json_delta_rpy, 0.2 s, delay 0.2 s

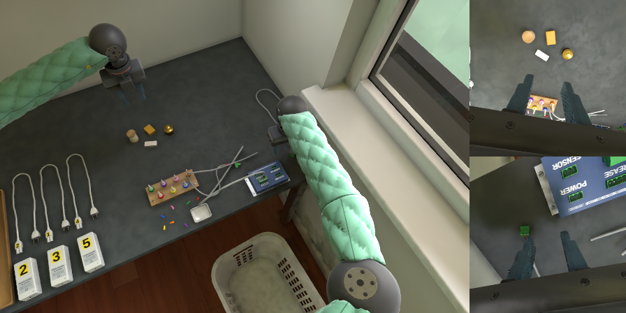R 1012 -281 819, -1 -1 -100, -56 83 0, 38. L 951 191 1002, 0 0 -100, 66 -75 0, 41. Camera 469 -287 1722, 45 15 -88, 29 -96 -2

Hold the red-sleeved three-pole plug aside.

{"right": {"position": {"x": -0.1, "y": -0.3, "z": 0.0}}, "left": {"position": {"x": -0.4, "y": -0.4, "z": 0.4}}}
